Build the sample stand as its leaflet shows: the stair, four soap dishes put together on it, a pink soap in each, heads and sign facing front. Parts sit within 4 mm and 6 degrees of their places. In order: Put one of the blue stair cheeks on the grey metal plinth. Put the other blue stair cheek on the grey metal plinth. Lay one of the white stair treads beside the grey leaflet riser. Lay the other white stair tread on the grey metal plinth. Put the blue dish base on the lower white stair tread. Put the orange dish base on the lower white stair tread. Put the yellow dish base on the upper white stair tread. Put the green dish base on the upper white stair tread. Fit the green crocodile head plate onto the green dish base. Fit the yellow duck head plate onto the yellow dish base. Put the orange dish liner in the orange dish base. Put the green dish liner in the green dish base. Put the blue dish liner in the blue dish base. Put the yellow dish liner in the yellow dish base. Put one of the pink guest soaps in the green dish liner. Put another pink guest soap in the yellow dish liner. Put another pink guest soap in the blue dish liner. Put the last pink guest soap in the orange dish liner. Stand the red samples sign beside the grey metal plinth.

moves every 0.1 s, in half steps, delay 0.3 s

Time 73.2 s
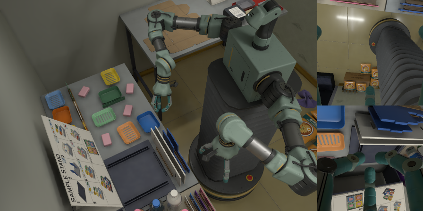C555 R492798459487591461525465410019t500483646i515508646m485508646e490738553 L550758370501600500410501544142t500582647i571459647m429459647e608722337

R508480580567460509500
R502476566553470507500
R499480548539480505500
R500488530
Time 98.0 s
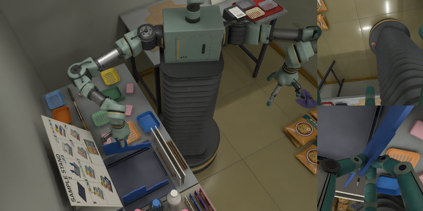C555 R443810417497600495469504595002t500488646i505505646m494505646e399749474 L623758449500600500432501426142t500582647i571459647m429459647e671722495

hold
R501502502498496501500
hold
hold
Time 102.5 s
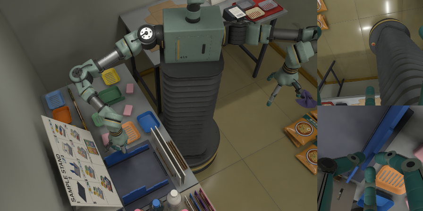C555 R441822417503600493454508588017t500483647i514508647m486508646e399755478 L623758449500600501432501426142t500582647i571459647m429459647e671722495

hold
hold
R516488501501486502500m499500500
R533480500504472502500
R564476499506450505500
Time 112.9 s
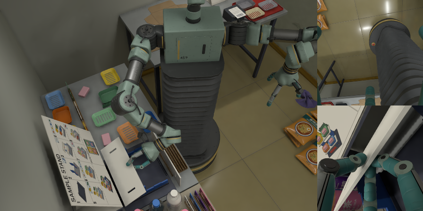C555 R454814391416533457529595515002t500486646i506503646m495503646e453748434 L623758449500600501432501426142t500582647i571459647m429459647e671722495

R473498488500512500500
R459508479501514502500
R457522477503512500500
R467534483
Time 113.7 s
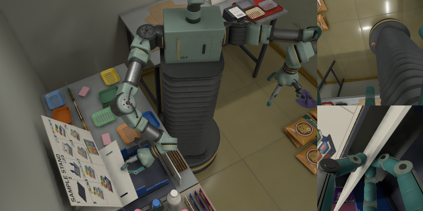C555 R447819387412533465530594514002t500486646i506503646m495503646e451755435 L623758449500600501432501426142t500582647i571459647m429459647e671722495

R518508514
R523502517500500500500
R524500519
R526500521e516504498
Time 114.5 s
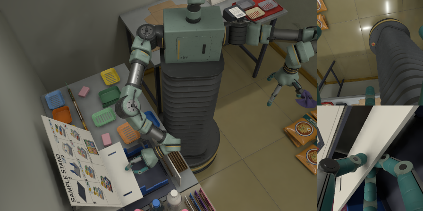C555 R453823390413532464529595514002t500487646i506504646m495504646e456759435 L624758449500600501432501426142t500582647i571459647m429459647e671722495

R512498513
R508502507
R502506503
R498508501
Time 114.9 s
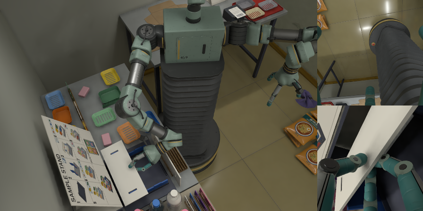C555 R456823393416532457529595514002t500487646i506504646m495504646e456758435 L623758449500600501432501426142t500582647i571459647m429459647e671722495

R497506502
hold
R497500502
hold
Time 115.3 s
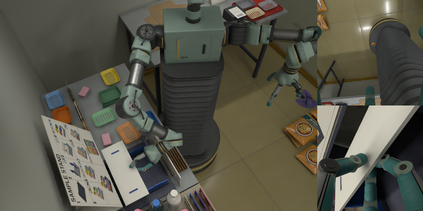C555 R457825393416532457529595514002t500487646i506504646m495504646e456759435 L623758449500600501432501426142t500582647i571459647m429459647e671722495

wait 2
Rt500511495i487492491m513491490
Rt500504498i496497496m503497496
Rt500497500i507503500m493503499
Rt500494501i510505501m489505501
Rt500494501i510504501m488505501
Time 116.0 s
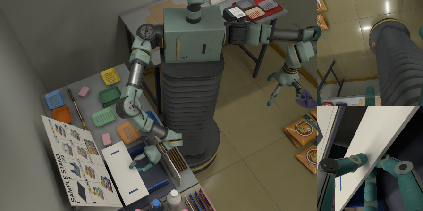C555 R457825393416532457529595514003t500487646i506505646m495505646e456759435 L624758449500600500432501426142t500582647i571459647m429459647e671722495

Rm492503501
Rt500499500m497501500
Ri501500500
R505498506m501500500
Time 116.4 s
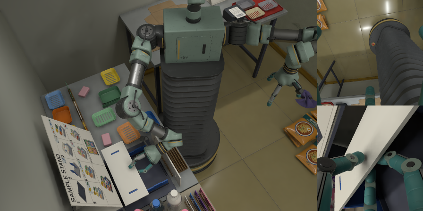C555 R456825393416532457529595514022t500480647i516509646m483510647e456759435 L623758449500600501432501426142t500582647i571459647m429459647e671722495

R517498512
R529498518
R537496522
R533496520
hold
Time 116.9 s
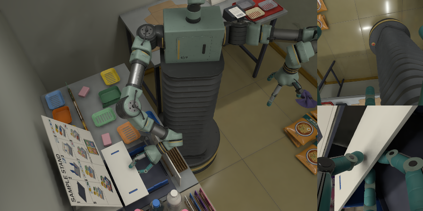C555 R458825393416532457529595514023t500480647i517509646m483510647e458759435 L623758449500600501432501426142t500582647i571459647m429459647e671722495

hold
R501498504
hold
hold
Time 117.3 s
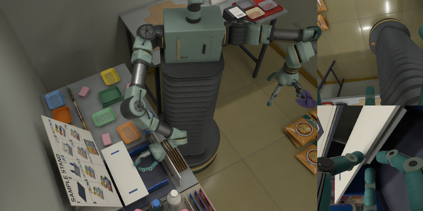C555 R463825396416532457529595514023t500480647i517509646m484510647e462758433 L624758449500600501432501426142t500582647i571459647m429459647e671722495

hold
hold
hold
hold
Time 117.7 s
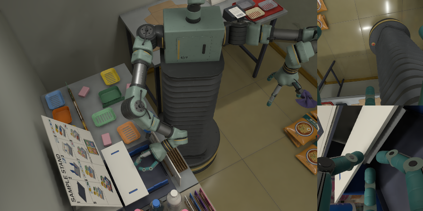C555 R463825396416532457529595514023t500480647i517509646m484510647e463758433 L624758449500600501432501426142t500582647i571459647m429459647e671722495

R500498503
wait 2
R502482506t500502499i497499499m502498499
R505462506t500506497i492496496m508495496
R504436505t500502499i497499499m503498499
R500420503t500505498i494496497m507496497e494432489
R494416502t500508497i490494495m510494495
R493422500t500510496i488493494m511494494
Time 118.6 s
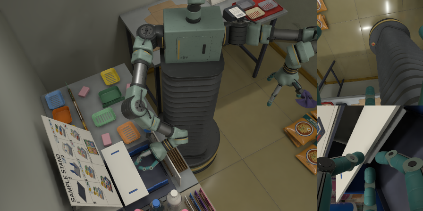C555 R464822396416532457529595514014t500484645i513507644m488507645e464753432 L623758449500600501432501426142t500582647i571459647m429459647e671722495

R494438502t500495503i506504504m493504504
R496454501i509506505m491506505
R497470502
hold
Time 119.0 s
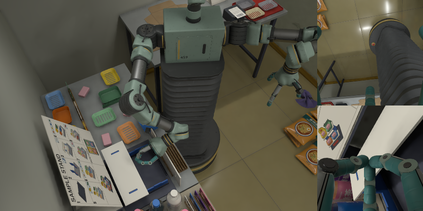C555 R463810396416532457529595514000t500491643i506503642m494503642e462741431 L623758449500600500432501426142t500582647i571459647m429459647e671721495

hold
hold
hold
B500500495
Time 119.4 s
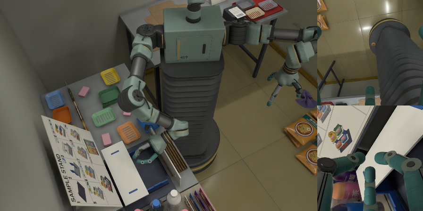C555 R463805396416533457529595514018t500483647i515508646m486508647e462738431 L623758449500600501432501426142t500582647i571459647m429459647e671721495

B500502481
B501504463
B501505449
B501505447
B501505455
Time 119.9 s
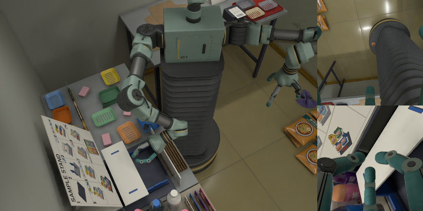C555 R459805399414532460530595513019t500483647i515509646m485508647e458738434 L621758446500600500430500429142t500582647i571459647m429459647e670721488

B501503473
hold
hold
hold
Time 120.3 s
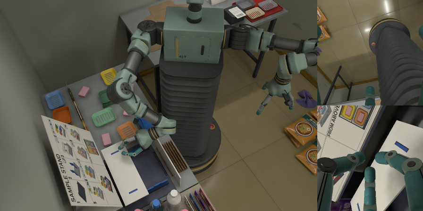C555 R443805409410533472531595509019t500483647i515509646m485508647e448738444 L610758434501600501421501439142t500582647i571459647m429459647e665721470

hold
hold
R504496502501512494500
R514492502502526489500
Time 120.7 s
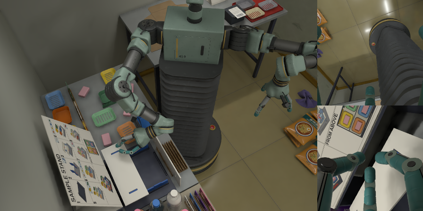C555 R443805410409532472531595508019t500483647i515509646m485508647e448738444 L610758434500600500420501439142t500582647i571459647m429459647e665721470

R527488499501544482500
R537488499502558476500
R542492499500570470500
R544496499497576467500e549502488
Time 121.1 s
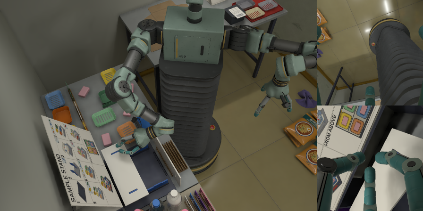C555 R443805410409534477534594507019t500483647i515509646m485508647e449737443 L610758433500600500420501439142t500582647i571459647m429459647e665721470

R544498499495578466500e547506489
R546500501492578466500e543512490
R544500499487578467500
R544502499484578469500
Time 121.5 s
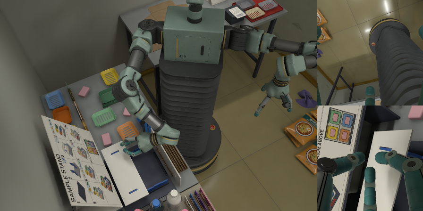C555 R451804410414549514548587490019t500483647i515509646m485508647e459735441 L610758434500600500421501439142t500582647i571459647m429459647e665721470

R543502500479578473500
R544504502476578475500
R542504503473578478500e486512501
R541504504473578481500e465516507
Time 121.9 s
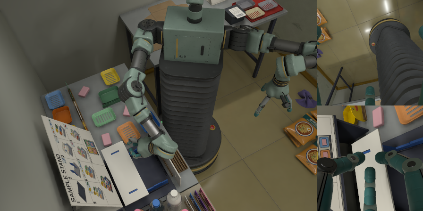C555 R458805411434563541553578466019t500483647i515509646m485508647e463735440 L610758434500600500420501439142t500582647i571459647m429459647e665721470

R539506505472578483500e448516511
R540506507469578486500
R540506507469578489500
R542506506467580493500
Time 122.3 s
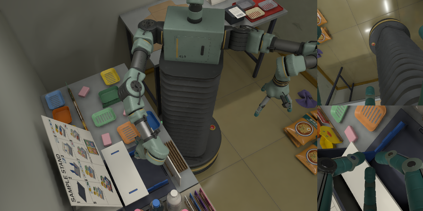C555 R467807411468578554537563431019t500483647i515509646m485508647e458736441 L610758434500600500421501439142t500582647i571459647m429459647e665721470

R543506507466580495500
R543508507467580500500
R543508507467578503500
R545510506468578507500
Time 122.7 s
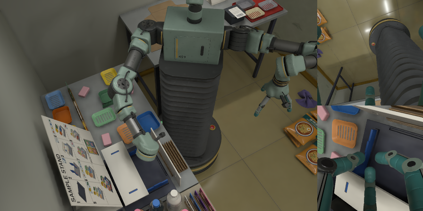C555 R475809411496588547505547412019t500483647i515509646m485508647e446734445 L610758434500600500420501439142t500582647i571459647m429459647e665722470

R546510508468578511500
R546512508470578513500
R546514508472578516500
R545514506474576519500
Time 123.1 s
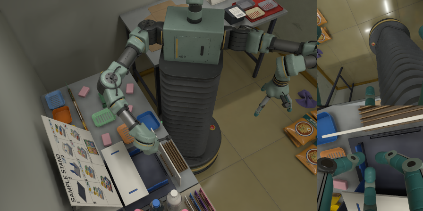C555 R482811411509595531469532410019t500483647i515509646m485508647e438731448 L610758434500600500421501439142t500582647i571459647m429459647e665722470

R540514507479568519500
R532514506483558518500
R522514506488546514500
R514510505491534512500
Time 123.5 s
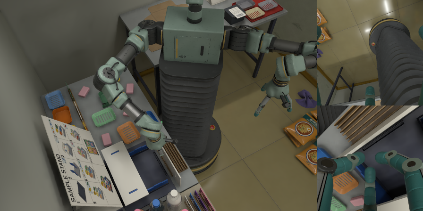C555 R490814411508599509428512432019t500483647i515509646m485508647e439723448 L610758434500600500421501439142t500582647i571459647m429459647e665722470

R505506504495520506500
hold
hold
R500498503
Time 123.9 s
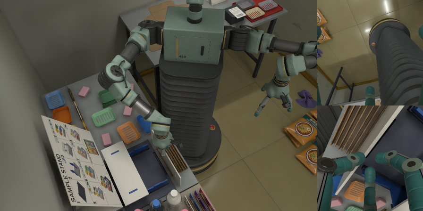C555 R494816412501600501412502452019t500483647i515509646m485508647e445719446 L610758434500600500421501439142t500582647i571459647m429459647e665722470

hold
hold
R500512503
R500528503500502500500
R498542504
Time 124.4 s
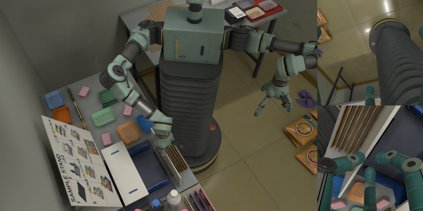C555 R494816412501600500411501454019t500483647i515509646m485508647e446719446 L610758434500600500420501439142t500582647i571459647m429459647e665722470

R498544504
R498542504
R500536503
R500524503
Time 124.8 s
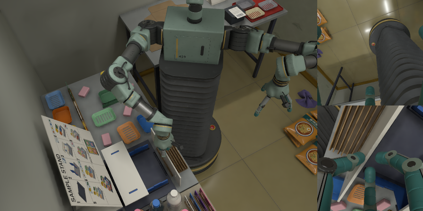C555 R494821412500600501411501455019t500483647i515509646m485508647e446723445 L610758434500600500421501439142t500582647i571459647m429459647e665722470

hold
R498502504
hold
hold
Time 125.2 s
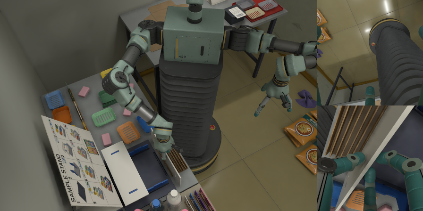C555 R494827412500600501411501455019t500483647i515509646m485508647e447726445 L610758434500600500421501439142t500582647i571459647m429459647e665722470

hold
hold
hold
R497496502
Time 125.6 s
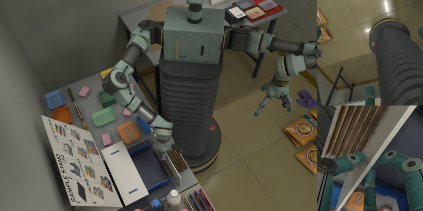C555 R494827412500600500411501455019t500483647i515509646m485508647e447727445 L610758434500600500421501439142t500582647i571459647m429459647e665722470

hold
hold
R498498501
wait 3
Rt500505500i496498500m504498500
hold
Rt500505500i496498500m505497500
Rt500505500i496497500m505497500
Rt500500499i496497500m505497500
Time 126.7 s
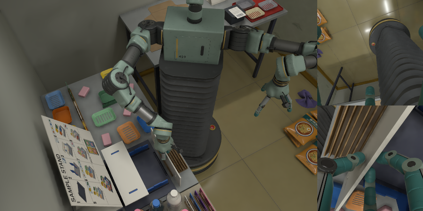C555 R494827412500600500411501455017t500484647i515508647m486508647e447727445 L610758434500600500421501439142t500582647i571459647m429459647e665722470

Rt500500499i500500499m506496499
Rm506496499
Rt500511496i489493494m511493493
Rt500520490i479487486m520487484
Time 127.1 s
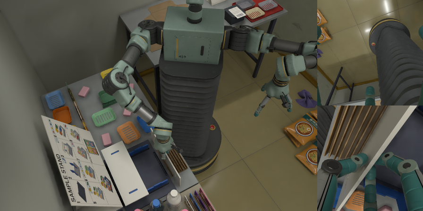C555 R494827412500600500411501455009t500487647i511506647m490507648e447726445 L610758434500600500421501439142t500582647i571459647m429459647e665722470

Rt500525485i472484479m526483476
R498486504t500524485i475485480
R498466504
R497440502
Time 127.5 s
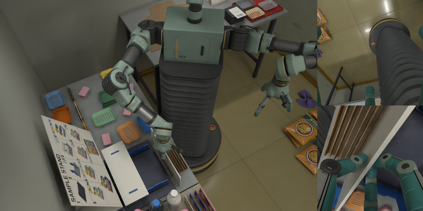C555 R494827412500600500411501455002t500488647i507505645m495505646e447727445 L610758434500600500421501439142t500582647i571459647m429459647e665722470

R498420501
R500414503498494501500
R500422503498484501500
R498434504500466500500m524484478
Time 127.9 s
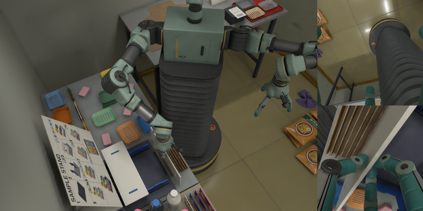C555 R494822412500600500411501455001t500489646i506505645m496505646e446721446 L610758434500600500421501439142t500582647i571459647m429459647e665722470

R498440504500446500500
R498440501502430499500
R500438503502420499500
R500438503504416499500
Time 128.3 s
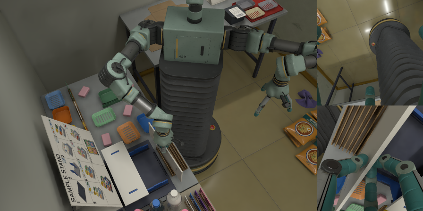C555 R494810412500600500416500445001t500489646i506505645m496505646e444715448 L610758434500600500421501439142t500582647i571459647m429459647e665722470

R500438503508416497500
R498438501514416495500
R498438501520416493500
R500440500524418495500
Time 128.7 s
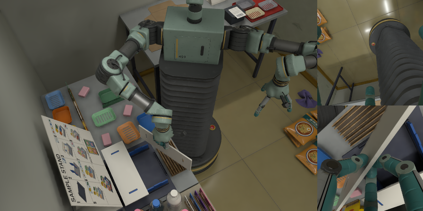C555 R494802412501600501442501418001t500489646i506505645m496505646e442713449 L610758434500600500421501439142t500582647i571459647m429459647e665722470

R501440502526418498500
R503442500528420501500
R504444502528420504500
R504454502525426506500
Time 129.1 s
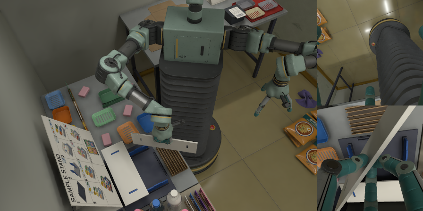C555 R494792412501599510486510402001t500489646i506505645m496505646e441713449 L610758434500600500421501439142t500582647i571459647m429459647e665722470

R505466504520436507500
R504486505519440508500
R502510503518440511500
R501532504521434514500
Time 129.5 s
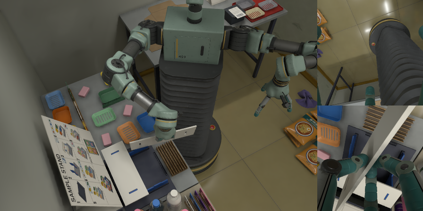C555 R495783412490596525533527409001t500489646i506505645m496505646e452712446 L610758434500600500421501439142t500582647i571459647m429459647e665722470

R501546502519428518500
R501552502519422521500
R500556503517420522500
R499556506514418525500
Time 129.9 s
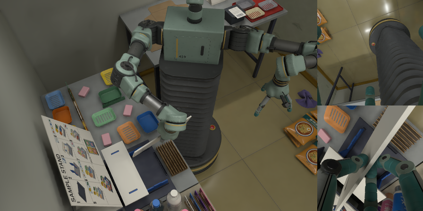C555 R495785412475592529559539429001t500489646i506505645m496505646e461716442 L610758434500600500421501439142t500582647i571459647m429459647e665722470

R496556505512418526500
R496554505508418527500
R495554504505420526500e520564493
R495554504501420527500e515568494
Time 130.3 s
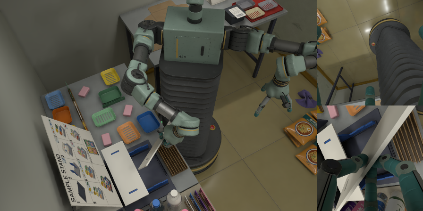C555 R495794412452585521578552465001t500489646i506505645m496505646e469724440 L610758433500600500421501439142t500582647i571459647m429459647e665722470

R495556504499420528500e506570498
R494556505495426529500e503570500
R491558504493434528500e501568502
R486566501490448533500e515576504
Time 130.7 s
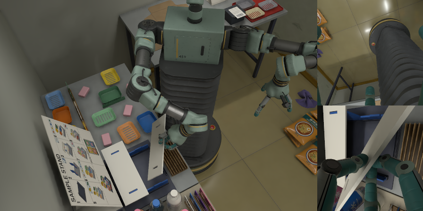C555 R493803411435576497576565503001t500489646i506505645m496505646e471734439 L610758434500600500421501439142t500582647i571459647m429459647e665721470

R480586497485462539500
R474596492479478546500
R468594487477488545500
R464578485479496541500
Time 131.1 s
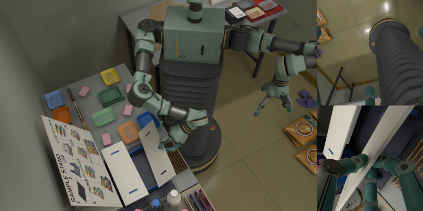C555 R492811410430566472561575524001t500489646i506505645m496505646e471742439 L610758434500600500420501439142t500582647i571459647m429459647e665721470

R464556485483498533500
R469532489489500521500
R481516494493500510500
R490504500
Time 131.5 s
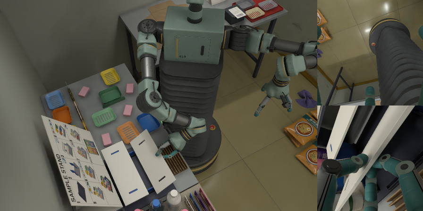C555 R487826408419543459538590520001t500489646i506505645m496505646e480757441 L610758433500600500421501439142t500582647i571459647m429459647e665721470

hold
hold
hold
R496498501
